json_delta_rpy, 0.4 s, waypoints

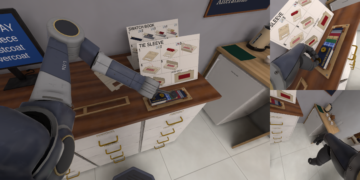R 251 -451 239, 0 0 -100, 99 -17 0, 63, tips 15 8 124, 24 85 125, 6 86 125, -10 40 66, -21 39 60. L 514 73 76, 5 0 -100, -100 -2 -5, 7, tips 15 -38 123, 23 -59 125, 6 -61 125, -10 -40 66, -21 -39 59. Base. Head 21 50. Camera 106 27 604, 60 23 -77, 36 -93 0

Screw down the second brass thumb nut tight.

{"right": {"position": {"x": 0.2, "y": -0.7, "z": -0.4}, "thumb": {"thumb_x": -0.1, "thumb_y": -0.5, "thumb_z": 0.0}, "index": {"index_x": 0.0, "index_y": 0.5, "index_z": 0.0}, "middle": {"middle_x": 0.4, "middle_y": 0.0, "middle_z": 0.0}, "ring": {"ring_x": -0.1, "ring_y": -0.1, "ring_z": 0.0}, "little": {"little_x": 0.3, "little_y": 0.0, "little_z": 0.1}}, "left": {"position": {"x": -0.1, "y": -2.6, "z": -1.0}, "rotation": {"roll": -0.1, "pitch": 0.1, "yaw": 29.9}, "grip": 0.03, "thumb": {"thumb_x": -0.9, "thumb_y": 3.2, "thumb_z": 1.4}, "index": {"index_x": 0.9, "index_y": 0.6, "index_z": 0.5}, "middle": {"middle_x": 0.0, "middle_y": 1.4, "middle_z": 1.5}, "ring": {"ring_x": 0.3, "ring_y": -0.1, "ring_z": 1.3}, "little": {"little_x": -0.1, "little_y": 0.0, "little_z": 0.9}}, "head": {"pan": 0.1, "tilt": -0.1}}
